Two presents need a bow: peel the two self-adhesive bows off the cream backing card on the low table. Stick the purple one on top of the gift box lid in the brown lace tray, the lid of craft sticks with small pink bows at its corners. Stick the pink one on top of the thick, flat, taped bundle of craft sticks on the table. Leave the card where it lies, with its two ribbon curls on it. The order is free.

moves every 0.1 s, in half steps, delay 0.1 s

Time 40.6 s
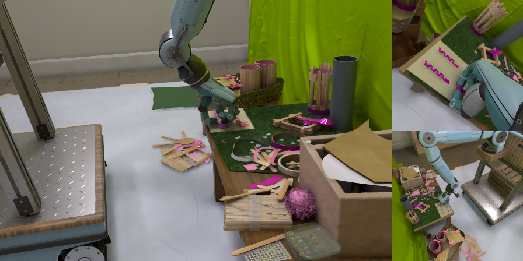C523 R509616527495600498597505522001t518535605i519559606m507543571r490540563l479539557e515474509

Rt500499502i500500502m499500504r500500503l500500503
Rt500501502i500497502
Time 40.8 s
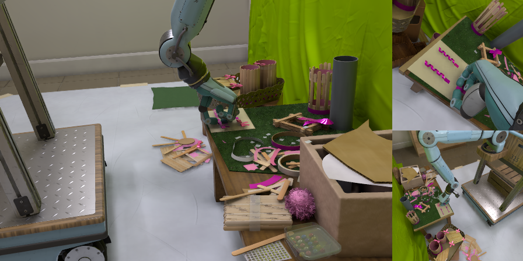C523 R509616527495600498597505522000t518536605i519558606m507544569r490540561l479539556e515474509

Rt500503501
Ri500495500
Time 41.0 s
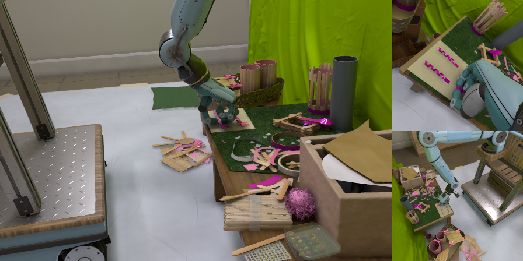C523 R509616527495600498597505522000t518535606i519557608m506543574r490540565l479539559e515474509

Rt500500499i500499499
Rt500502498i500497498m500500498r500500499l500500499
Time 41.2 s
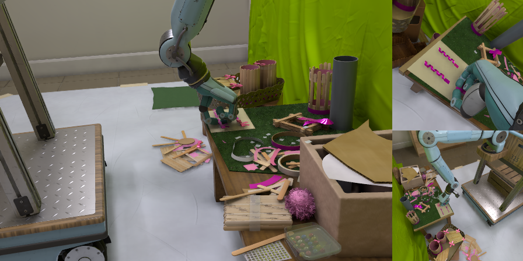C523 R509616527495600499597505522000t518536607i519556609m506543574r490540566l479539560e515474509

Rm501500497r500500497l501500497
Rt501504498i501496498
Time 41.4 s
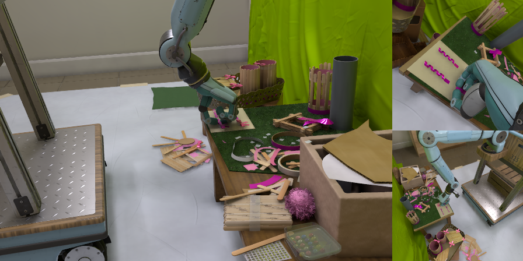C523 R509616527495600499597505522000t518536606i519556608m506543573r490540565l479539559e515474509

Rm500500497r500500497
Rm500500497r500500497l501500497
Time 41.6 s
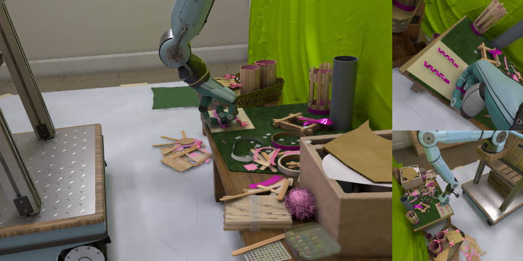C523 R509616527495600498597505522000t518536606i519556608m507543572r490540563l479539557e515474509

R500502500498500507500t500503499m500500497
R502502499497500516500m500500497r500500497
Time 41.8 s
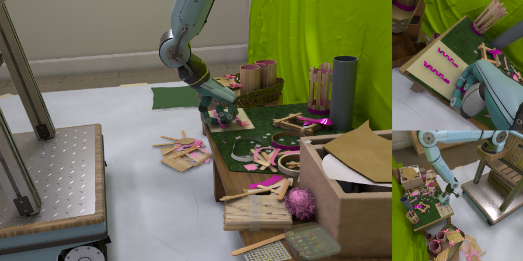C523 R509616527495600498597505522000t518537606i519556607m506543570r490540561l479539555e515474509

R504500501495500523500m500500497r500501498l500501498
R504500501495500527500
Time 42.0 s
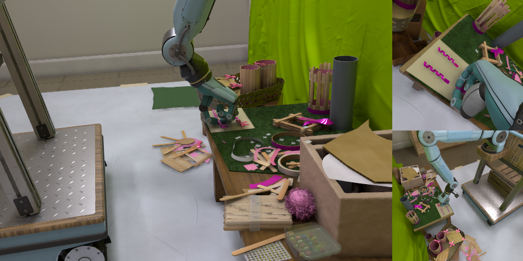C523 R509616527490599498597510522000t518537606i519555607m507543568r490540560l479539554e515473510

R503498501495500523500m500501497r500501499
R501496502
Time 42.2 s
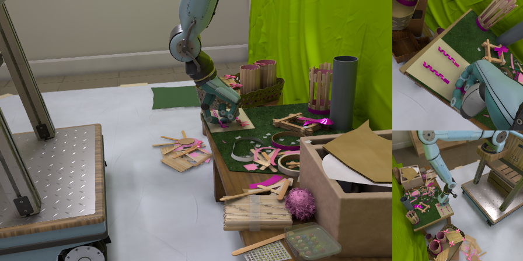C523 R509616527482598496596518521000t518537606i519555607m507543566r490541559l479540553e515470511

R500492500498500501500r499501499l500501499
R500488500502500489500
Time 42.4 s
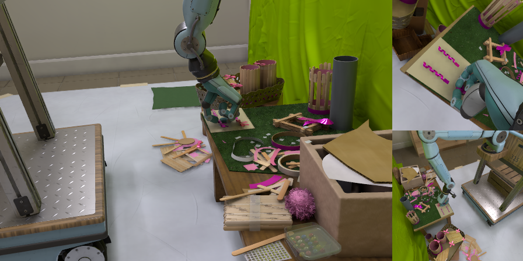C523 R509615527479598496595522521000t518537606i519555607m507544565r491541559l479540553e514467511

R498488501502500487500
R498494501
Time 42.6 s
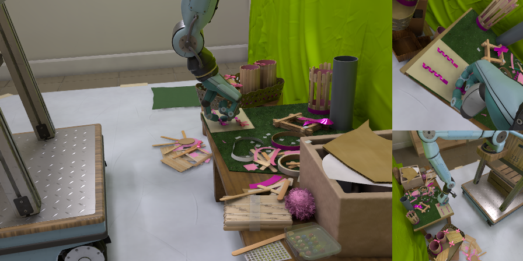C523 R509614527482598496596518521000t518537606i519555607m507544564r490541558l479541552e514467511

hold
hold
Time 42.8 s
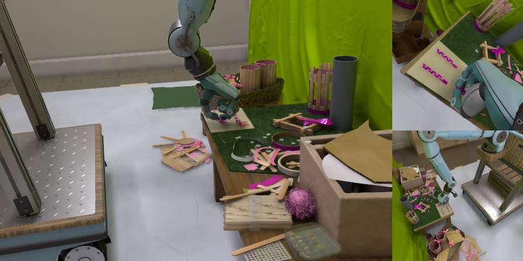C523 R509613527485599496596516521000t518537606i519555607m507544564r490541558l478541552e514467511

R501492504502502499500
R502478510501504497500
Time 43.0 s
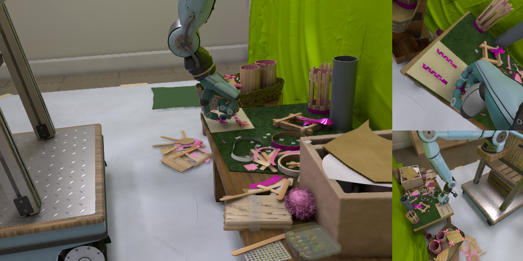C523 R509613527485599496596516521000t518537606i519555607m507544564r490541558l478541552e514467511

R500460519
R499444528501506496500
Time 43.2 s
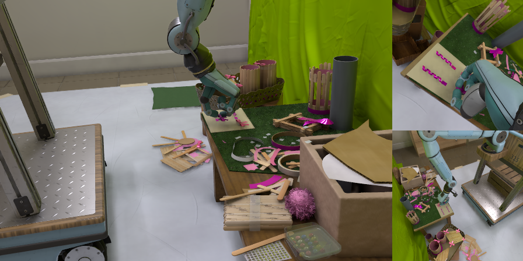C523 R509611528485599497597515520000t518537606i519555607m507544564r490541558l478541552e514465511

R503428537501506496500
R501420549501508496500
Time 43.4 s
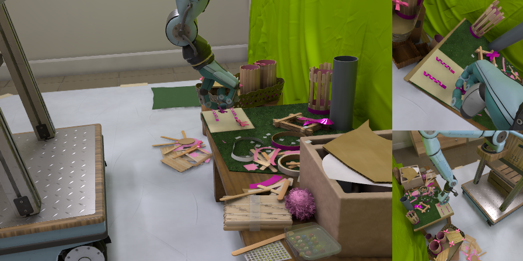C523 R509606531487599497597514519000t518537606i519555607m507544564r490541558l478541552e513461513

R502422570501508496500
R503432592501508496500
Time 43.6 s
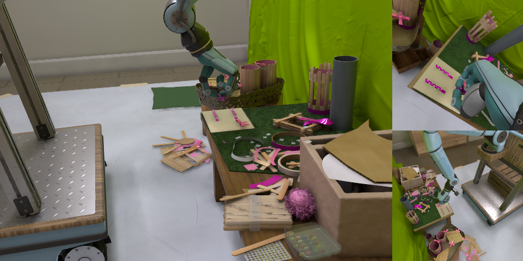C523 R509598535488599498598512516000t518537606i519555607m507544564r490541558l478541552e511454517

R505452609501508496500
R505472619501508496500
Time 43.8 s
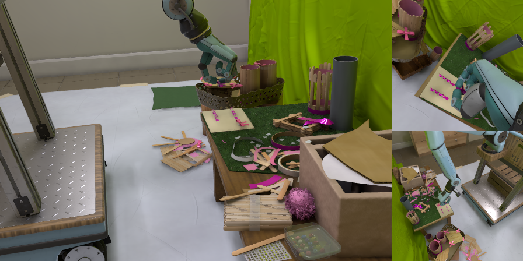C523 R510592543490599498598511514000t518537606i519555607m507544564r490541558l478541552e508448523

R504488624500510494500e467488608
R506496628500510494500e466498606
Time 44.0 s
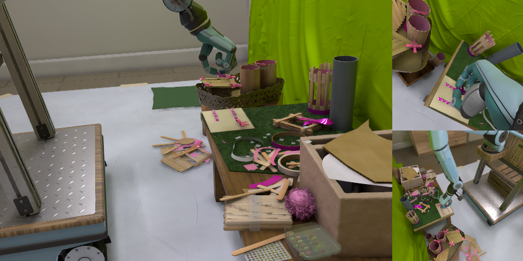C523 R510590553491600499599509512000t518537606i519555607m507544564r490541558l478541552e505444532

R504500628500510494500e463502603
R504500628500508494500
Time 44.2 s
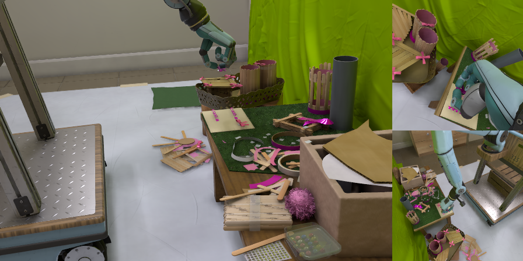C523 R511589564493600499599507508000t518537606i519555607m507544564r490541558l478541552e503444541

R504500628501510496500
R504502628501510496500
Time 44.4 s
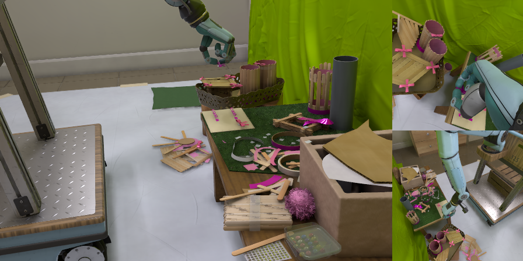C523 R511589575495600499600505506000t518537606i519555607m507544564r490541558l478541552e499444550

R506512628501510496500
R505526619500508494500
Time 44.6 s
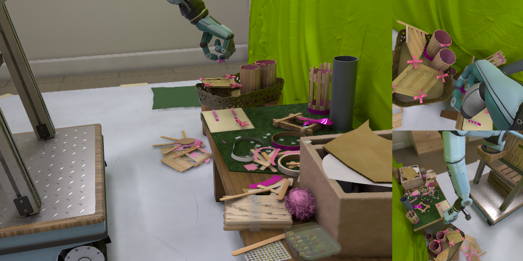C523 R512589586496600499600504503000t518537606i519555607m507544564r490541558l478541552e495445558

R504550600500508494500
R501574574500508494500e492584556
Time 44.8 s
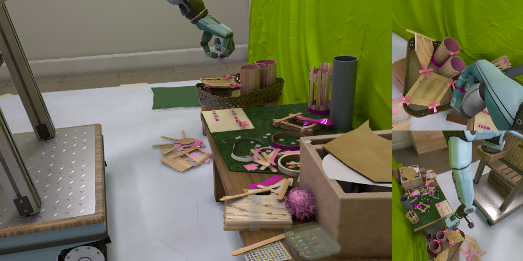C523 R513592596498600499600502500000t518537606i519555607m507544564r490541558l478541552e492447566

R502584546501508496500e502588540
R501582525501506496500
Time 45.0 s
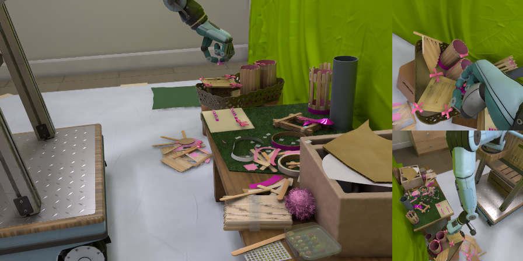C523 R513598602499600499600501498000t518537606i519555607m507544564r490541558l478541552e490454572

R502566512501504496500
R500550506501504496500
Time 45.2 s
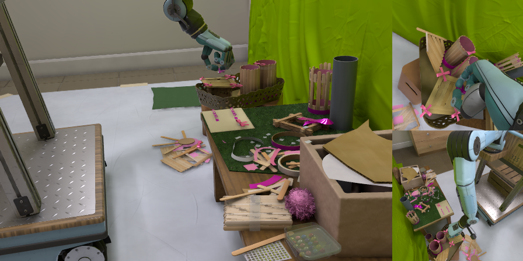C523 R513605604500600499600500496000t518537606i519555607m507544564r490541558l478541552e491461574

R503530501501504497500
R500516500
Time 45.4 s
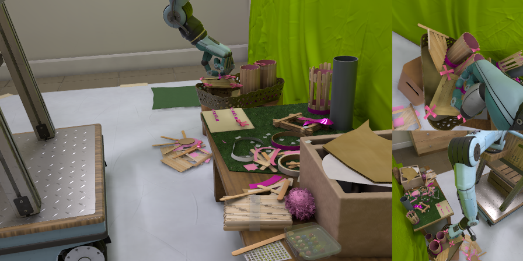C523 R513608604501600499600498495000t518537606i519555607m507544564r490541558l478541552e491466576

hold
hold
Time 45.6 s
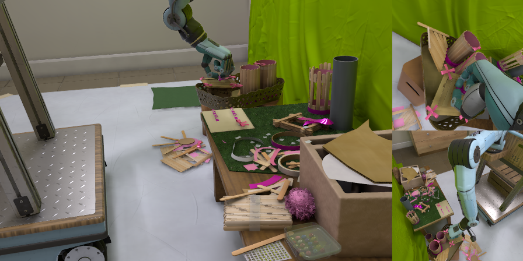C523 R513609604502600500600498494000t518537606i519555607m507544564r490541558l478541552e491468577

hold
R500504500
R498508501t501504499r500501499
R496512501
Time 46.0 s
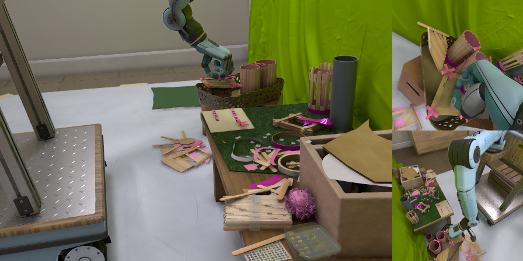C523 R513609604502600500600498494000t518537606i519555607m507544564r490541558l478541552e491468577

R496514501
R498512501t500502499i500498499
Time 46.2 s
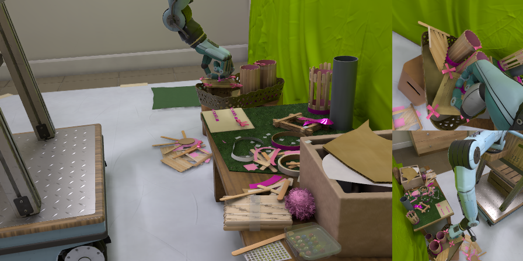C523 R512610605502600500600498494000t518538606i519555607m507544564r490542557l479541552e491469577

Rt500500499i500499500
Rt500499500i500501500r500499500
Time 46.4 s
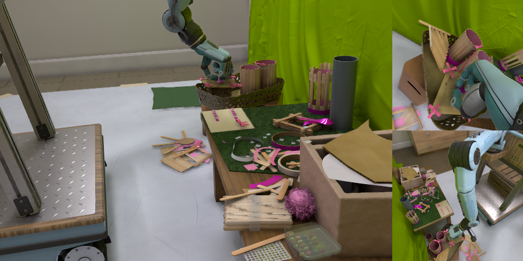C523 R512611605502600500600498494000t518537606i519555607m507544564r490542557l479541552e491470577

Rt500499500
Rt500499500i500501500
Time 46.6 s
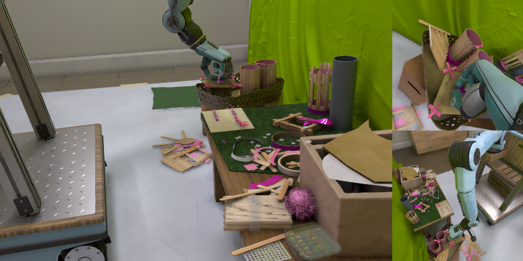C523 R512611605502600500600498494000t518536606i519556608m507544564r490542557l479541552e491470577

Rt500499500i500501500
Rt500497500i500502500
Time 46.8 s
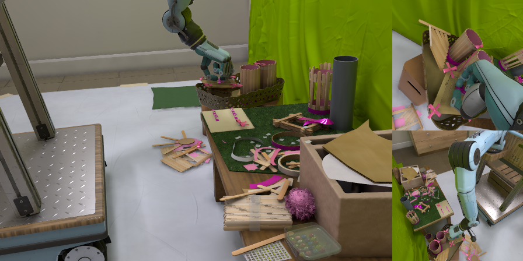C523 R512611605502600500600498494000t518536606i519557608m507544564r490541557l479541552e491470577

R499502503i500503499
R498502505
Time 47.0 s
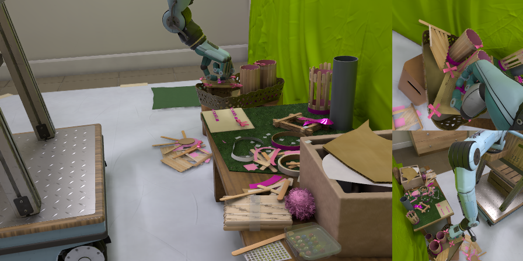C523 R512611605502600500600498494001t518535606i519558608m507544564r490541557l479541552e491470577

R496500508t500497500i499506500m500500502r500500502l500499502
R498498507i499506500m500499505r500498503
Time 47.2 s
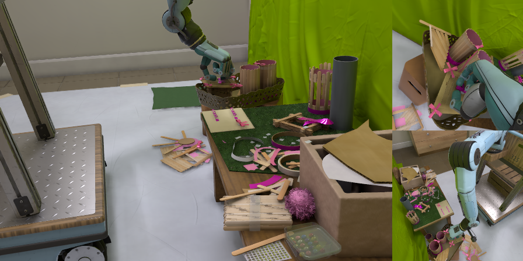C523 R512611605502600500600498494004t518533606i519560607m507544564r490541557l479541552e490470577

R499494504501500502500m500499507r500499506l500499505
R501492502i499503500m500500506
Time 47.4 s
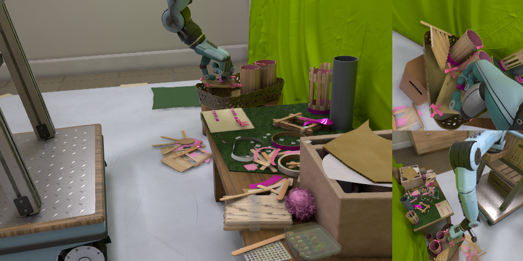C523 R512611606502600500600498494007t518532606i518564607m507544568r490540560l478540554e490470578

R501490496501500504500i500500501m500500505l501499504
R497494492499500504500i500498501r500500502
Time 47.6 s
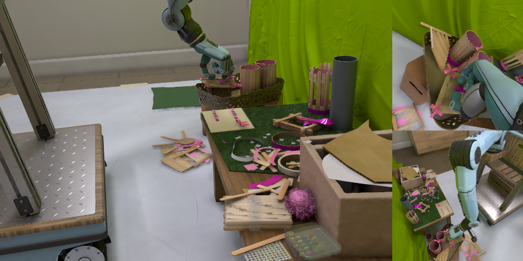C523 R512610606501600500600499494008t518531606i518565607m507544572r490540563l478540557e490469577

R498496490499500504500r500500502
R496496489499500504500r500500502l500500501
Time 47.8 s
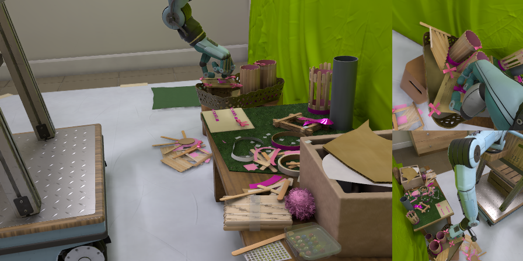C523 R511609605500600500600500494008t518531606i518564608m507543574r490540564l479539558e491467577

R497496486499500504500l500500501
R495498487500500506500
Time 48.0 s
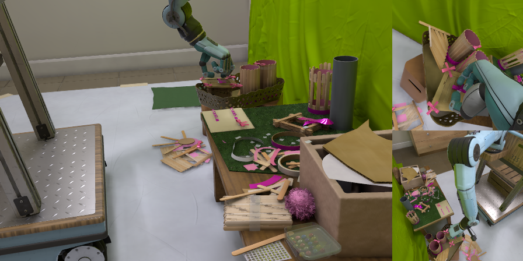C523 R511608604499600500600501494007t518531606i518563608m507543574r490540565l479539559e491467576

R493500488
R492502490
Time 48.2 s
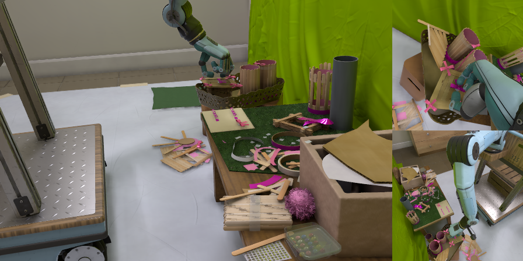C523 R510608603497600500600503494007t518531606i518563608m507543574r490540566l479539559e491466575

R492502490501500502500
R492504490501500502500
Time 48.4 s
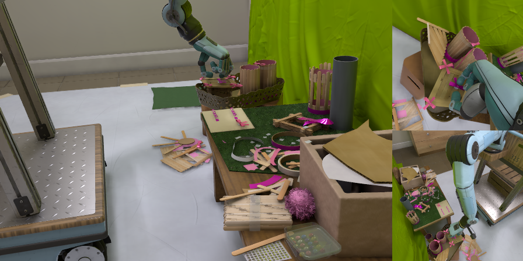C523 R510608602496600500600504494007t518531606i518563608m507543574r490540566l479539559e492465574

R491502488
R493502492501500502500
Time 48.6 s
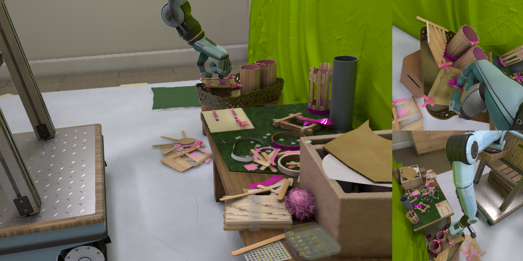C523 R509608601496600500600504494007t518531606i518563608m507543574r490540566l479539559e492465574

hold
hold
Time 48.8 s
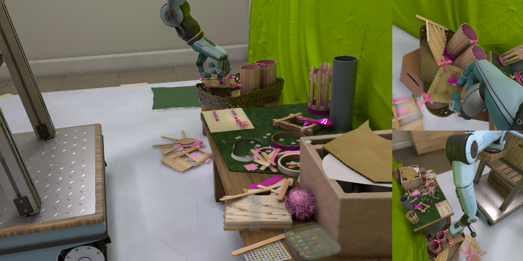C523 R508608600495600500600505494007t518531606i518563608m507543574r490540566l479539559e492465574

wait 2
R503506501
R505510502
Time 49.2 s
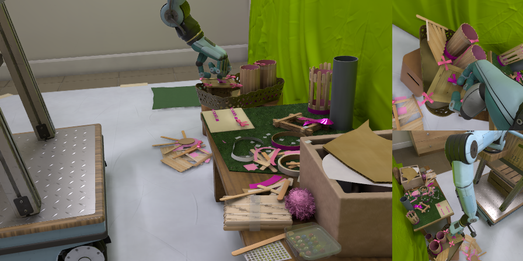C523 R508608600495600501600505494007t518531606i518563608m507543574r490540566l479539559e492465573

R507514502
R505512502
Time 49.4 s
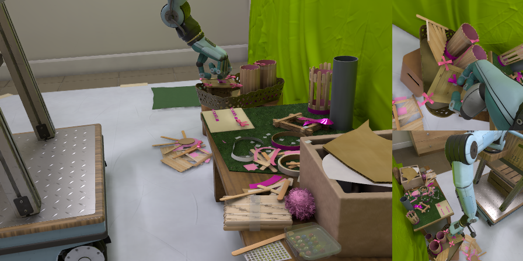C523 R509609601495600501600505494007t518531606i518563608m507543574r490540566l479539559e492465573

R503512501
R500510500
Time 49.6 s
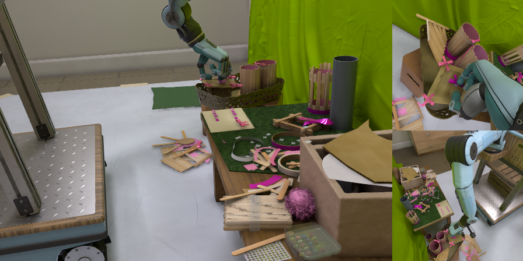C523 R509609601495600501600505494007t518531606i518563608m507543574r490540566l479539559e493466574

R500510500
R500508500
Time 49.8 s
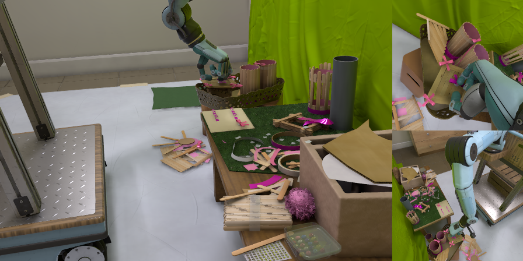C523 R509610601495600501600505494007t518531606i518563608m507543574r490540566l479539559e493467574

R500510500
R500502500
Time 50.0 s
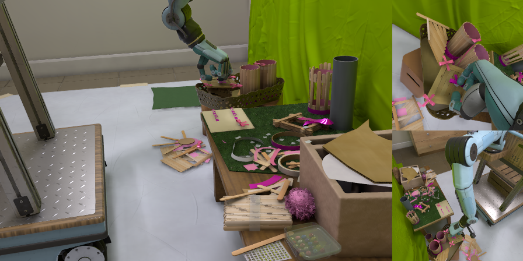C523 R509610601495600501600505494007t518531606i518563607m507543574r490540566l479539559e493467574

hold
hold
